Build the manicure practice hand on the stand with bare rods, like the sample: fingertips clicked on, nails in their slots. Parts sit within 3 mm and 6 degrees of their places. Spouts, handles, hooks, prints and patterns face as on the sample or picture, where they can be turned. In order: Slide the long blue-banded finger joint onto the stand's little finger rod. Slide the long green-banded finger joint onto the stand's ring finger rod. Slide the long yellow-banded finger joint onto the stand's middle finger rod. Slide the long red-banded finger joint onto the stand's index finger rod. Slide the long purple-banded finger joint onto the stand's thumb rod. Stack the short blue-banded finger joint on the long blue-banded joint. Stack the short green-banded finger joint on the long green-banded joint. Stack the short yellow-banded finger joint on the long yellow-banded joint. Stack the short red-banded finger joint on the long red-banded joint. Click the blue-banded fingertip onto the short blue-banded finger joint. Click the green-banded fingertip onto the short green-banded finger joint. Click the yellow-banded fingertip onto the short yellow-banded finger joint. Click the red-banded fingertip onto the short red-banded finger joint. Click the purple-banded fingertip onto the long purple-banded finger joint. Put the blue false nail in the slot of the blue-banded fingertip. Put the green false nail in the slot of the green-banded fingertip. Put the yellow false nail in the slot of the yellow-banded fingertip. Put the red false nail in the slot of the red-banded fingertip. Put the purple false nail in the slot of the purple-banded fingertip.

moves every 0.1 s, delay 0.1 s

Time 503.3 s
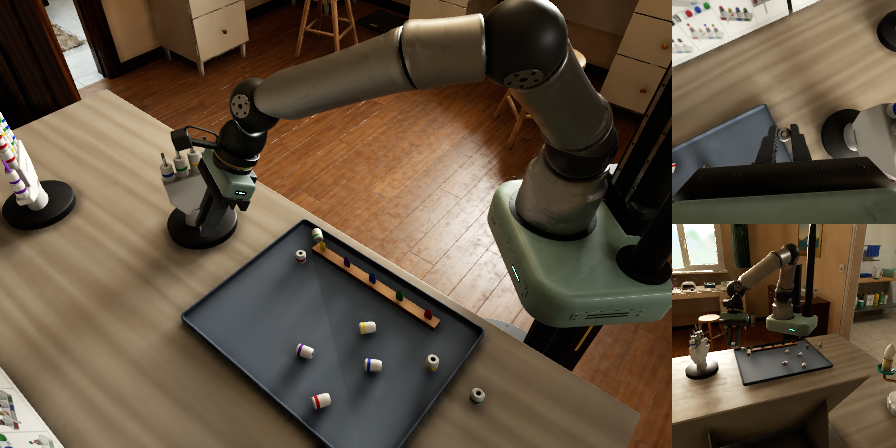C545 R443648401456587478455500589018e550568391

R474469536e480507522
R473471538e478510524
R471479539e474514526
R472488539e473518528
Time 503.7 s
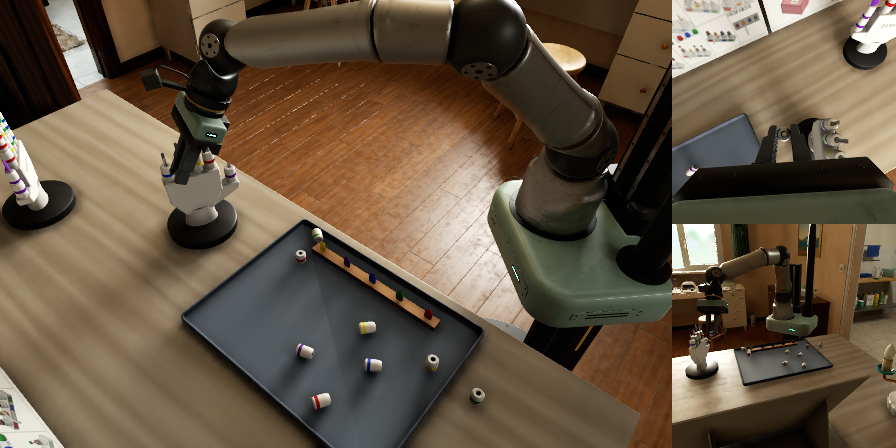C545 R432635417456587478455500589018e540572402

R478495531
R486499520
R493500509
hold
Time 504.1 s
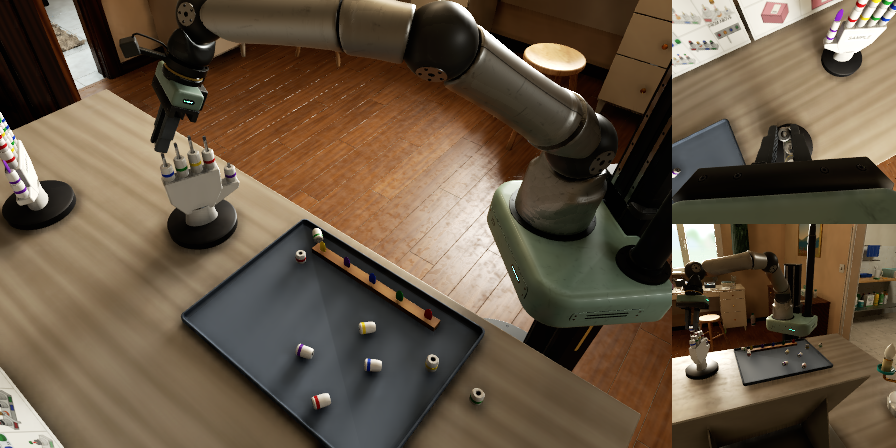C545 R424633429456587478455500589018e534578410

hold
hold
hold
R500504500
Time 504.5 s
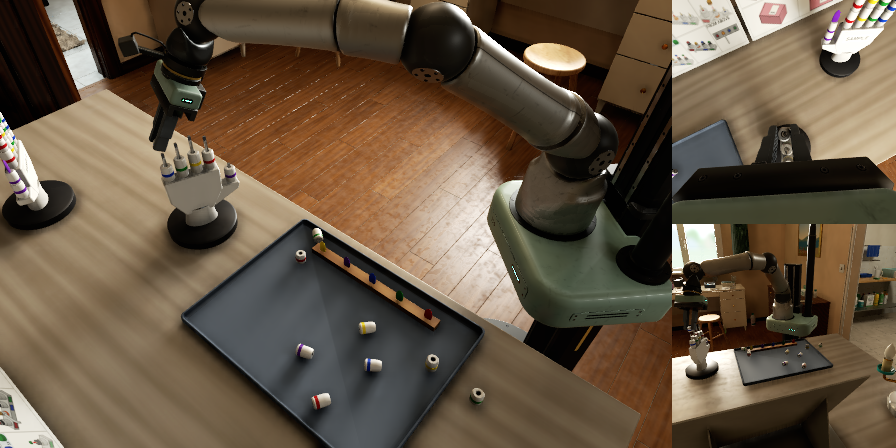C545 R423633430456587478455500589018e534578410

R500508501
R500509500
R500510500
R500515500
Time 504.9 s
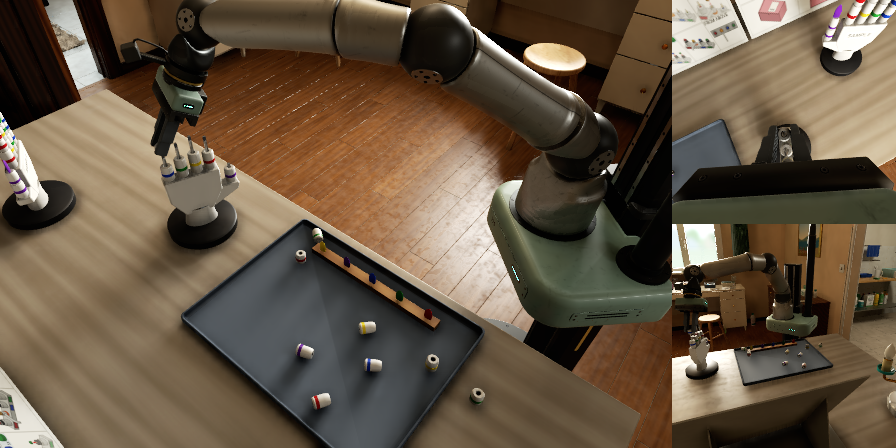C545 R423637430456587478455500589018e533578410

R500519500
R500515500
R500508500
hold
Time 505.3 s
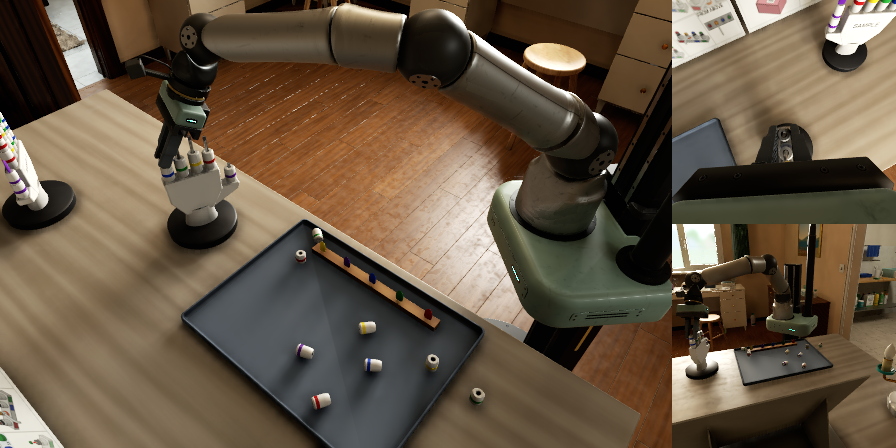C545 R423643430456587478455500589018e533580409

R500501500
hold
hold
R500501500500500500518
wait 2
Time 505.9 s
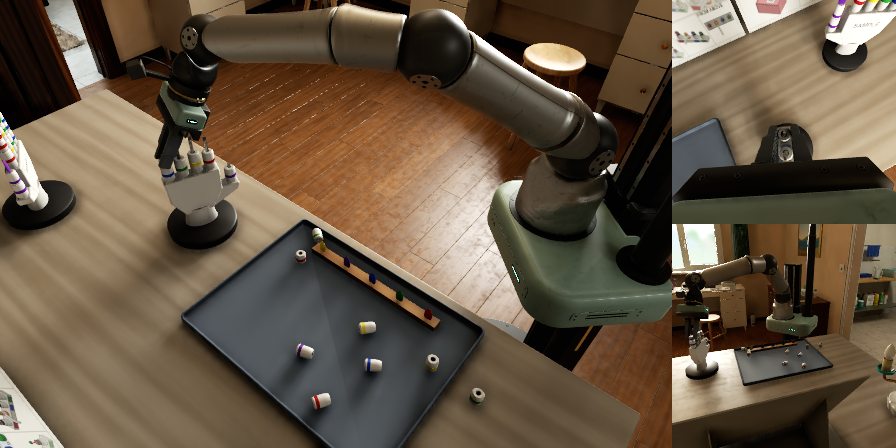C545 R423643430455587478455500589036e533580409

hold
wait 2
R500495500
R500485500
R505474497500499500500
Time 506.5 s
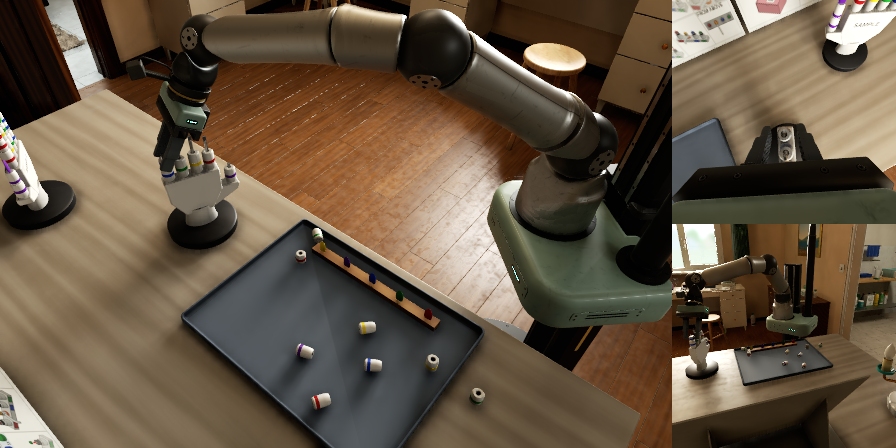C545 R423642430456587478455500589036e533579409

R513467491500498500500
R525472482500496500500e522477487
R536488475500494500500
R542503470500493500500
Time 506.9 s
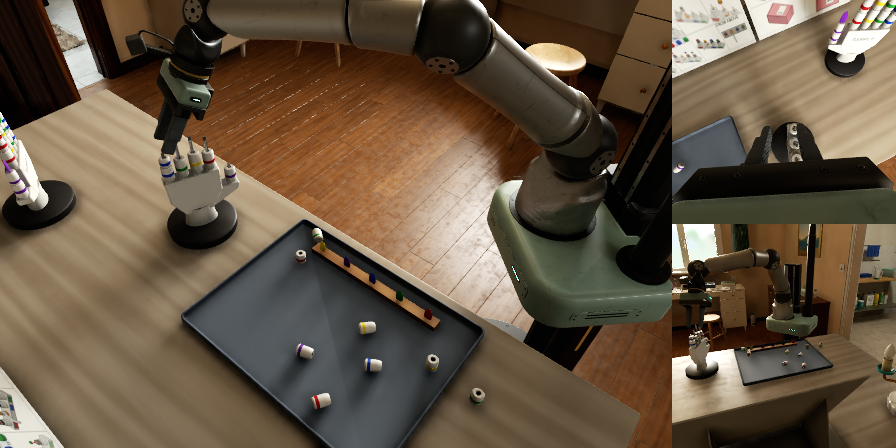C545 R434630422457587475450500586036e543569404

R543511471500492499500
R543514471500492499500
R543515470500493500500
R544515470500493500500
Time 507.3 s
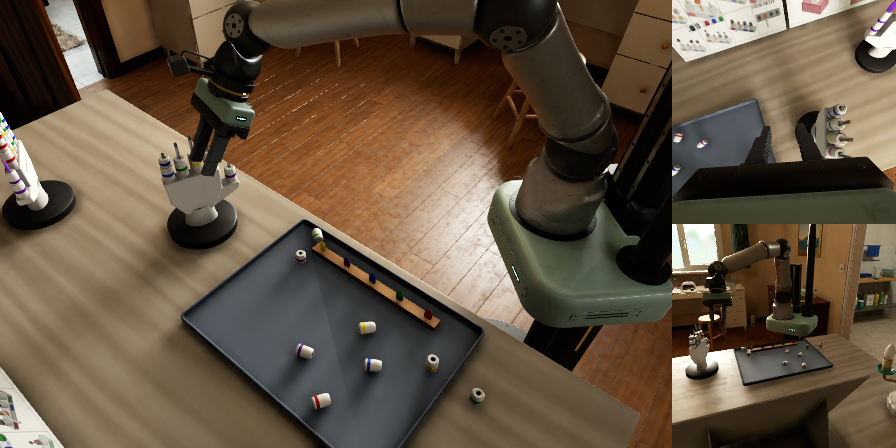C545 R450635410459586470441500581036e558558400

R543516470500492499500e530484495
R542516470500492499500
R542515470500493500500
R543514472500493500500
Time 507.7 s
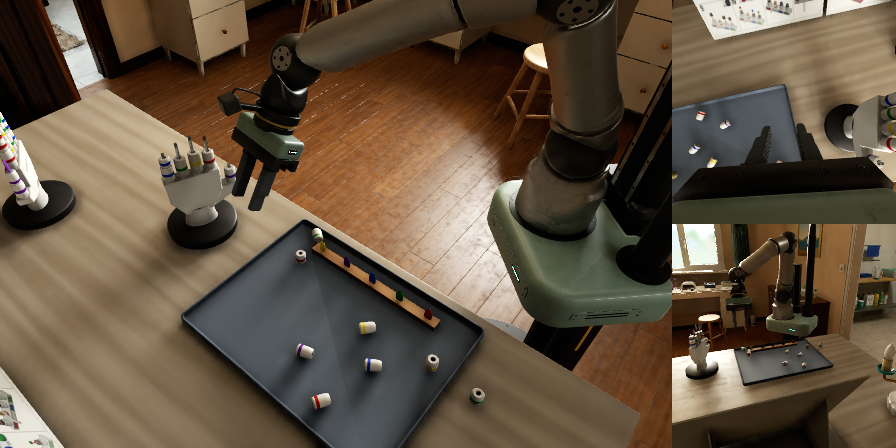C545 R469642397463586466432500574036e572551399

R543515471500492499500
R542515470500492499500
R542515471500493500500
R543515471500493500500
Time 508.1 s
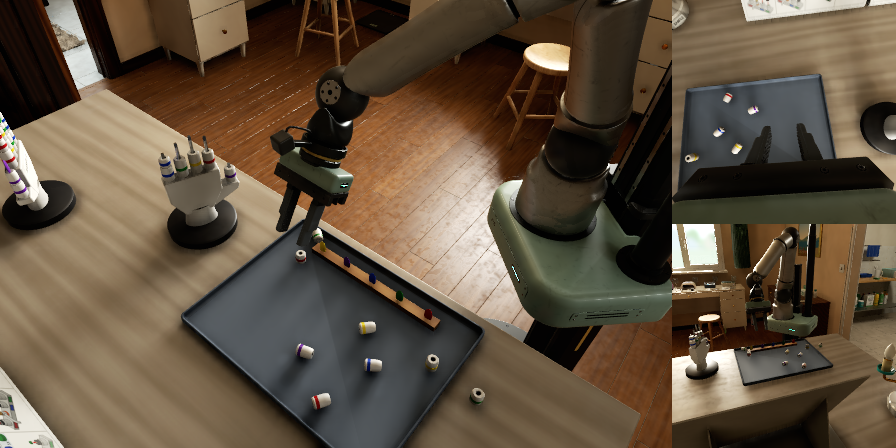C545 R488648383467586462424500565036e583545403

R543515470500493499500
R542515470500492499500
R542515471500492500500
R543515471500493500500
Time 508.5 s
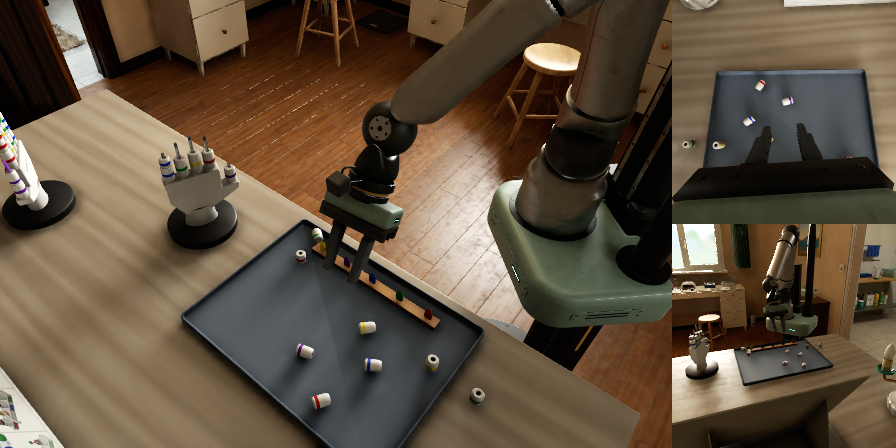C545 R506655370472587459417500556036e589543406

R543515471500493500500e511498498
R543516471500492500500
R543515470500492499500
R543515471500493499500
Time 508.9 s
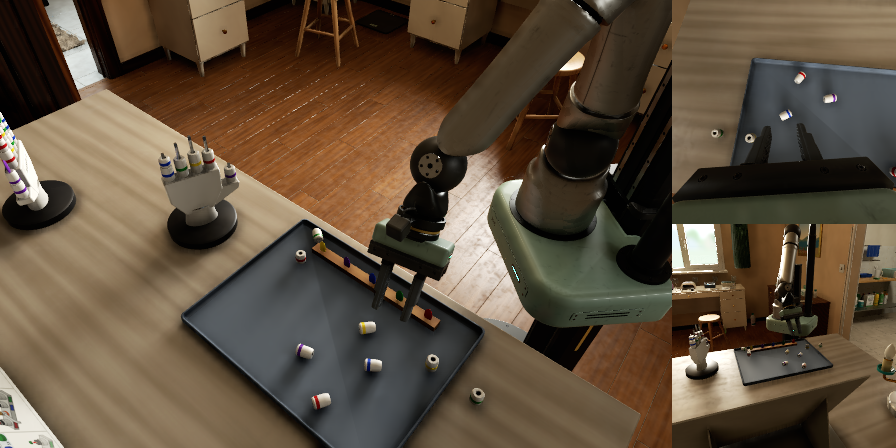C545 R526662357476587456411500547036e594542405

R543515471500493500500
R542515471500493500500
R541515472500493500500
R535512476499494500500
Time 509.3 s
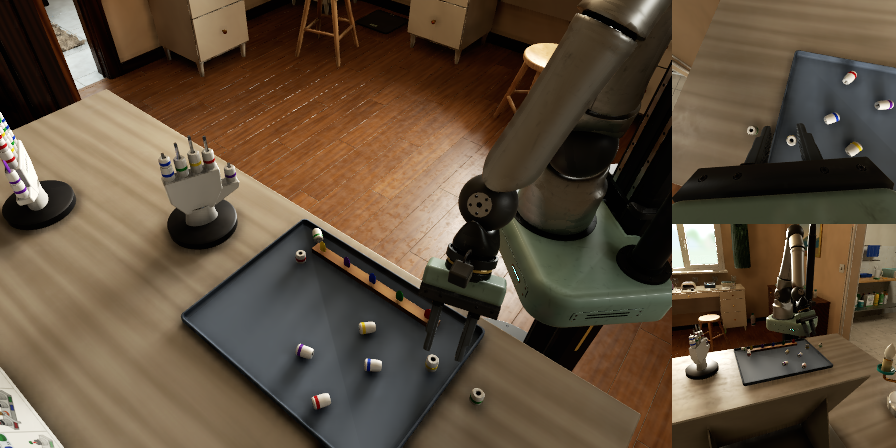C545 R544669343481587454407500537036e596543400

R525508483499495500500
R514505491
R506503496
hold
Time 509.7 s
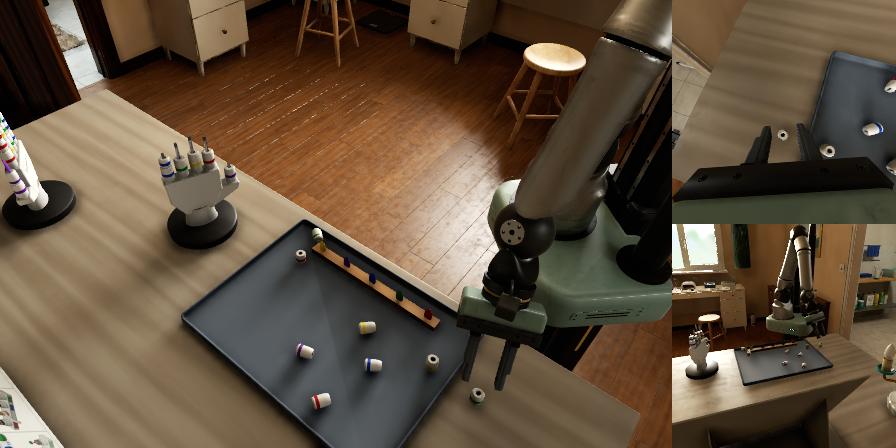C545 R554672337484586452405499531036e598544397

hold
hold
hold
R499506501
R499514501
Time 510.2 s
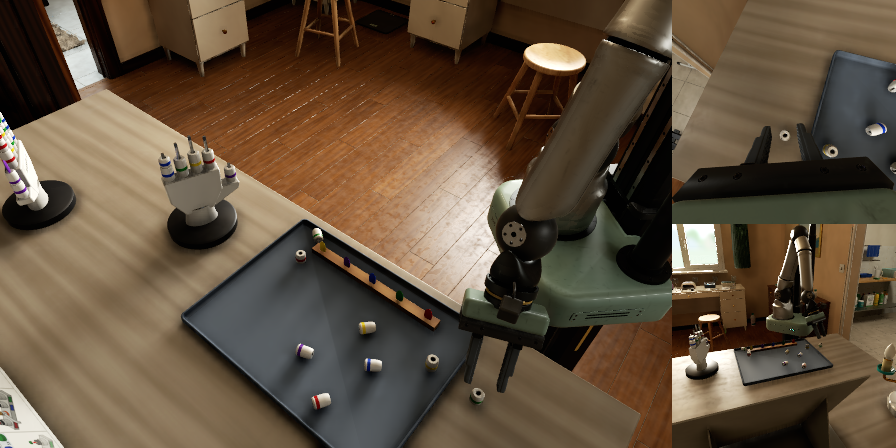C545 R553673337484586452405500532036e598545395

R500521500
R501524500e503515467
R500520501e503514472
R500513500e501510483
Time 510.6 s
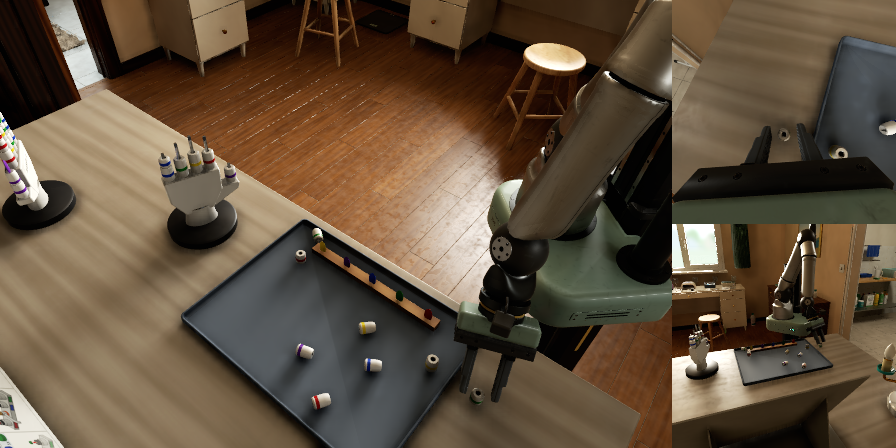C545 R554682337484586452405500531036e598550383

R500507500e500505492
R500502500e500502498
hold
hold
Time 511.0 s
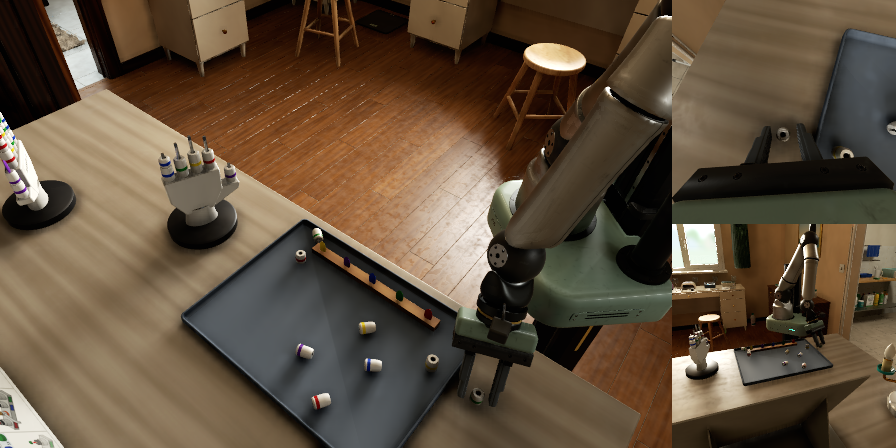C545 R553684337484586452405500532036e598551381

R500500500500500500464
hold
hold
hold
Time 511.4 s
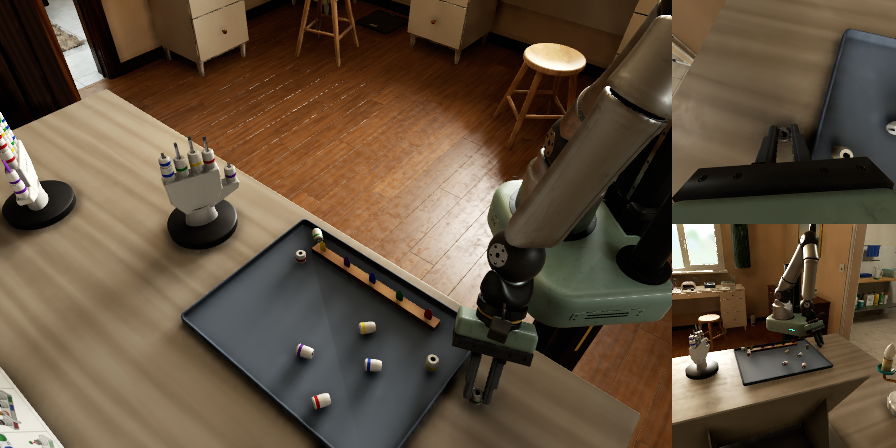C545 R553684337484586452405500532018e598551381

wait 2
R500498500
R499490501
R495481504
R482477514500503499500
R467477523500506499500
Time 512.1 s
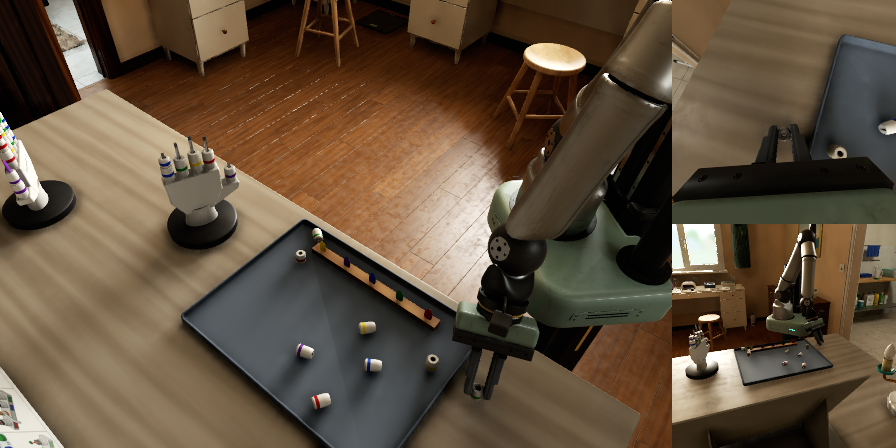C545 R552678339484586452405500532018e596547391

R459479529500507500500
R458481531501508500500
R458482531501508500500e495495516
R458482531500508500500
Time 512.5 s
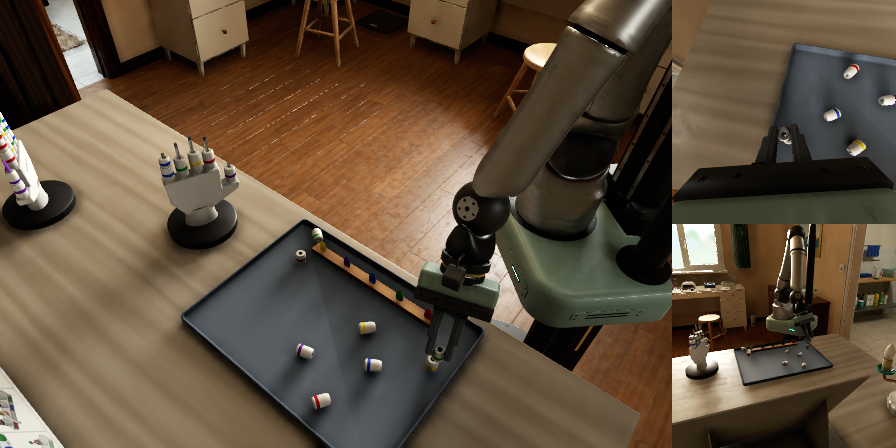C545 R534669352479587455410500543018e592543402

R458482531500507500500
R457482531500507501500
R457482531500508501500
R457481531500508500500
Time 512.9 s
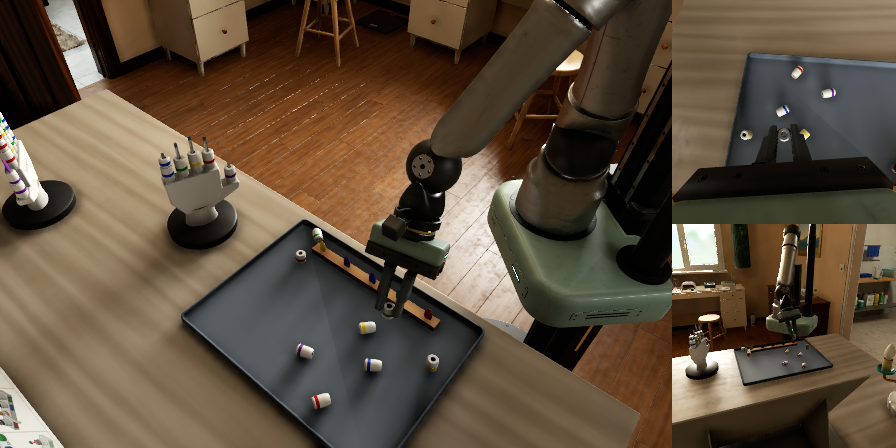C545 R516661366474586457415500553018e589543405

R457481531500508500500
R458482531500508500500
R458482531501507500500e487506492
R458482531501507500500e485507490
